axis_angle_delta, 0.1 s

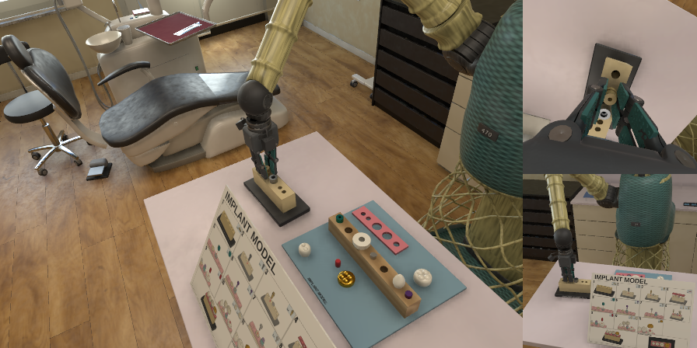R 747 -227 98, 0 0 -100, -99 -15 0, 19. Base. Camera 982 545 794, -20 -72 -66, -92 37 -12

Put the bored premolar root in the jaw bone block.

position: 0.0 0.0 -0.8; rotation: 0.50 0.76 0.41 0.1; gripper: 0.9
base: 0.0 0.0 0.0
